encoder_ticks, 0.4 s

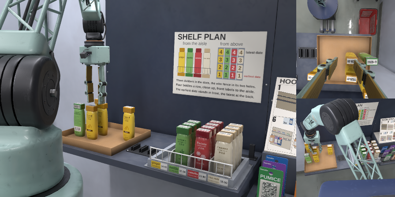R joints -31 38 97 -1 45 -142, 721 402 203, 0 -2 -100, 11 99 -2, 62. Torso joints 160. Base. Camera -309 -500 453, 84 51 -18, 52 -86 2
1700,2483,3150,2034,2565,433,62,160,0,0,2048

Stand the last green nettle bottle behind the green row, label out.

1644,2518,3071,2049,2602,382,62,160,0,0,2048
